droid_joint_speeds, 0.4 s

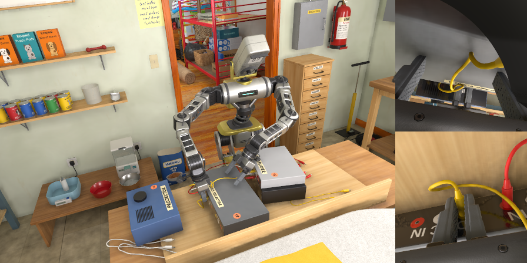R joints 83 44 -98 50 -80 77 89, 554 -387 52, -1 10 -100, -100 -9 0, 11. L joints 70 -12 -77 50 -95 52 -31, 502 -234 99, 8 -67 -74, 99 12 0, 88. Torso joints 397. Base. Camera 1487 -515 897, -88 13 -47, 19 98 -10

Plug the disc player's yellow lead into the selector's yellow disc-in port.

[0.01, 0.02, 0.00, 0.04, 0.00, 0.01, 0.01, 0.78, 0.09, 0.02, 0.01, 0.08, 0.00, 0.06, 0.09, 0.56, 0.001, 0.000, 0.000, 0.000]
